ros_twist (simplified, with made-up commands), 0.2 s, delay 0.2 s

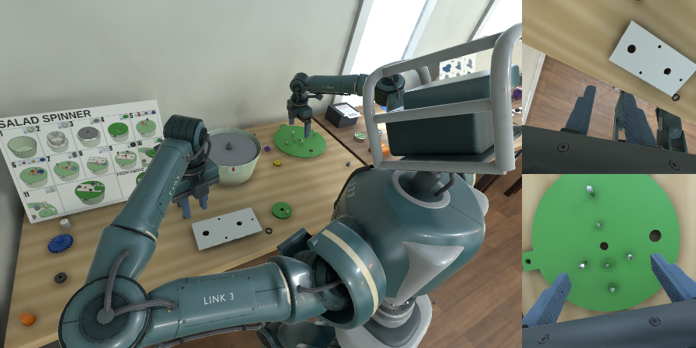R 569 -324 85, -4 -20 -98, -98 17 1, 96. L 360 292 201, -1 1 -100, 0 -100 -1, 33. Base. Camera -19 471 695, 52 -52 -68, -65 -75 9

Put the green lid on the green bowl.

right_twist: {linear: {x: 0.000, y: 0.000, z: 0.000}, angular: {x: 0.00, y: 0.00, z: 0.00}}
right_gripper: {position: 0.096}
left_twist: {linear: {x: 0.000, y: 0.000, z: 0.000}, angular: {x: 0.00, y: 0.00, z: 0.00}}
left_gripper: {position: 0.033}
cmd_vel: {linear: {x: 0.000, y: 0.000}, angular: {z: 0.00}}
